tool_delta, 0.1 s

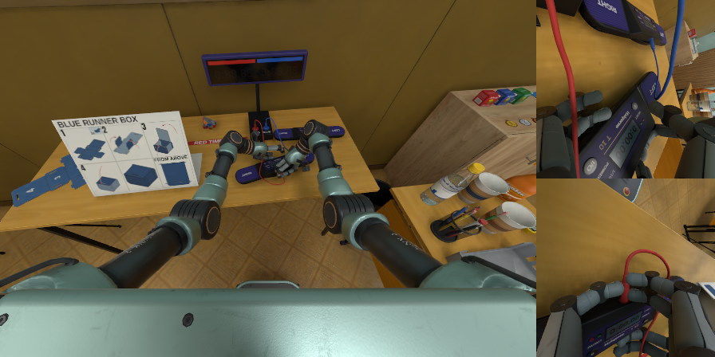R 56 626 448, -48 85 -21, -75 -53 -40, 2, tips 0 -11 129, 12 8 130, -12 9 131. L 40 604 554, 75 59 31, 66 -70 -28, 53, tips 0 39 137, 12 -37 138, -12 -26 135. Base. Head 0 55. Camera 650, 0 82 57, 100 0 0

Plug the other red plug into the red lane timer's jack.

R505500500500500500498t500516488i500486491m500485491 L500501500500500498497t500500500i500500500m500505499 B500500500
